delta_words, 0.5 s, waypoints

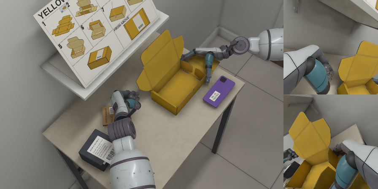R 158 1313 926, -58 32 -75, -78 5 63, 119, tips 21 -28 143, 30 136 150, 10 132 154. L -87 1228 756, 54 59 60, 76 -2 -65, 0, tips 30 -55 100, 26 -60 154, 8 -54 93. Base. Camera 1338, -4 85 53, 100 5 0

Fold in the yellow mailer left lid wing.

R right 1 down 5 near 1 tipnear 1 tipright 1 close 3t500520507i499485504m495493501 L right 25 up 3 away 25 tipaway 1 ccw 1t500500500i500501500m500500500 B500500500
